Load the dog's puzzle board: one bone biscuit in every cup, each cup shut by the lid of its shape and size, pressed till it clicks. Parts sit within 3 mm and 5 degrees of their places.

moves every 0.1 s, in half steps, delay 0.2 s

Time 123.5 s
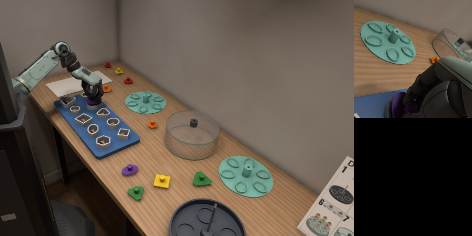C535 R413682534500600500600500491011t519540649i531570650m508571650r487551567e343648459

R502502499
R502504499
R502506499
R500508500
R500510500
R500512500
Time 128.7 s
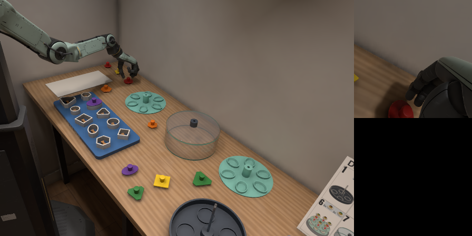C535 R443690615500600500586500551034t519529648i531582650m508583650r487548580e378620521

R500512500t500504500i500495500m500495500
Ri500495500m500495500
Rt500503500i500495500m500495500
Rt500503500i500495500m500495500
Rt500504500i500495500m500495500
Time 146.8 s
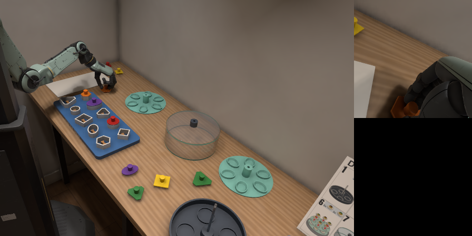C535 R416695585500600500596500529020t519535649i531574650m508575650r487548580e357642492

Rt500502500m500494500
Rt500505498i499496498m500498498r500500499
Rt501511497i499493498m500496497r500500497
Rt501516495i499492497m499495496r500500496
Ri499493498
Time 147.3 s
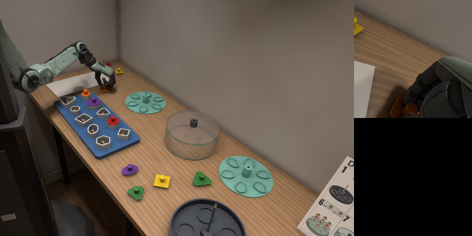C535 R416695585500600500596500529014t520538649i531571650m508570650r487549579e357642492

Ri499493498m499494498r500500497
Rt501513496m500494498r500500497
Rr500500497
Rr500501497
Rr500501497
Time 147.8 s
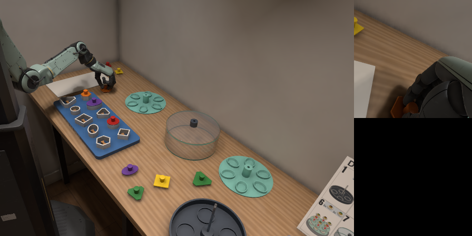C535 R416695585500600500596500529011t519540648i531570650m508570650r487549574e357642492

R500496500
R500480497r500501497
R501462492500502500500
R507446467498508501500
R513438436498514501500i498493498r500502499
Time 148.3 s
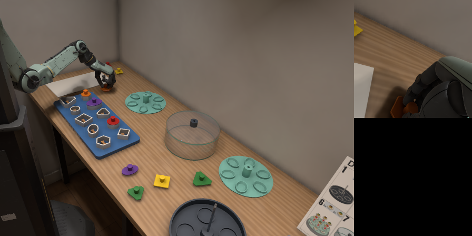C535 R416692585500600500596500529011t519540648i531570650m508570650r487550569e356642492

R517444415500516500500
R518458401500516500500
R519468395498516501500
R520474394497516500500
R522478396497516500500
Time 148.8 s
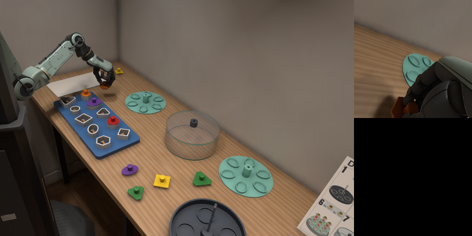C535 R420678564500600501599500516011t519540648i531570650m508570650r487552568e354645482

R520482394497516500500
R521486391497516500500
R521488391500516500500
R521490391500516500500
R521494391497516500500
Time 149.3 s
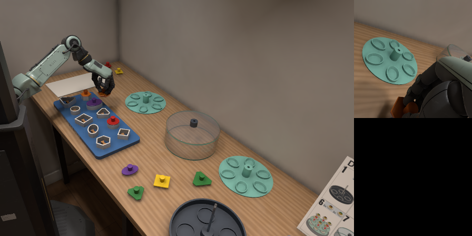C535 R426673535500600501600500502011t519540648i531570650m508570650r487552568e349647467

R521496391497516500500
R522496393497516500500
R522498393497516500500
R521500391499516498500
R521504391499516498500
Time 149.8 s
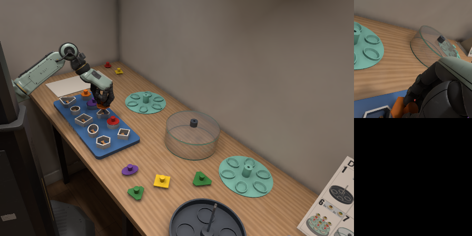C535 R431671506499600501599501487011t519540648i531570650m508570650r487552568e340648457

R521506391497516500500
R522514393497516500500
R520520397498516497500
R516528411499516498500
R513534430497512500500
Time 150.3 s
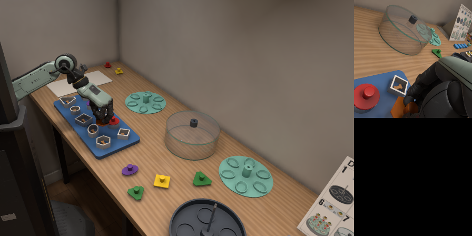C535 R437673477499600501596501473011t519540648i531570650m508570650r487552568e331647455

R509536460497508500500
R503534485
R502520496
hold
R500500500
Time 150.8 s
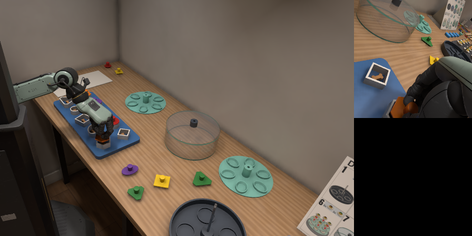C535 R439682464499600501594501465011t519540648i531570650m508570650r487552568e328646457

hold
hold
R501504502499494498500
R501506502499488498500
R501508502500490500500
R500510500
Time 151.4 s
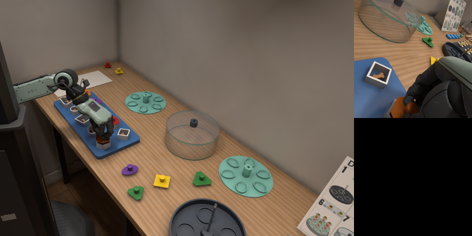C535 R440683464500600500595500468011t519540648i531570650m508570650r487552568e327646457

R500510500
R500512500
R500512500
R499510498
R499514498
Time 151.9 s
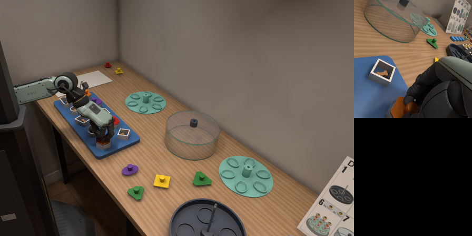C535 R440686464500600500596500471011t519540648i531570650m508570650r487552568e326646457

R500518500
R498522501
R498526501
R500500500
hold
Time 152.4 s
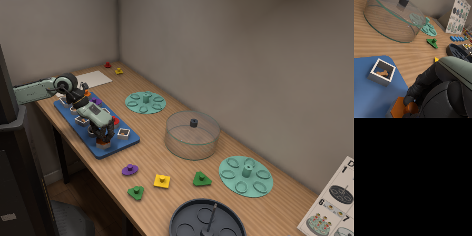C535 R440686464501600500596499471011t519540648i530570650m508570650r487552568e326646458

hold
hold
hold
hold
Rt501508498i499496499m500496498
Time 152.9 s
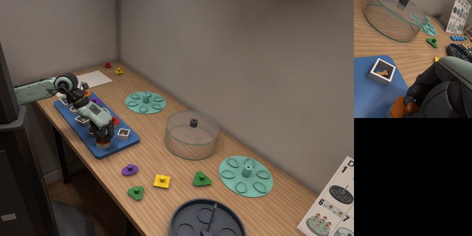C535 R440686464500600500596500471011t519540648i531570650m508570650r487552568e326646458

R498498501t500501500i500499500m500499500
Rt500499500i500501500m500501500
hold
R500498500t500499500i500501500m500501500
R500494500t500499500i500501500
R500484500t500496500i500504500m500504500
R503472500t500493500i500509499m500510499r500498505
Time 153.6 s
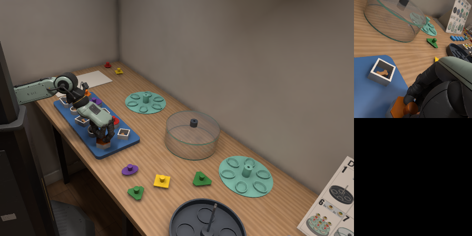C535 R440686464500600500596500471015t519538648i531573650m508572650r487552568e326646457

R516454500t500492500i499511499m500513498r500499506
R532444502i500507499m500508499r500499506
R548456502t500498500i500502500m500502500r500499506
R555476502r500498505
R545490502r500498504
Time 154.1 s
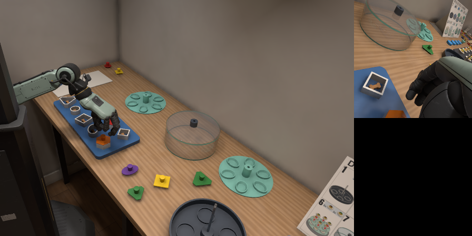C535 R445675465501600500596499471035t519530648i531583649m508584649r487551574e332647458

R530494502
Rr500500501
Rr500500501
R500500500
hold
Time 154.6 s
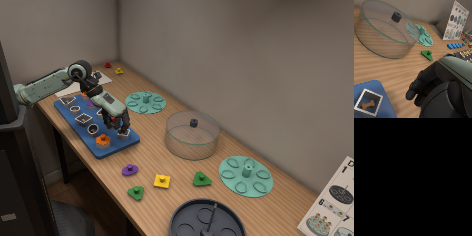C535 R453673465500600500596500471034t519530648i531583650m508583650r487549579e344648460

hold
hold
B497500499
B488500497
B476500493
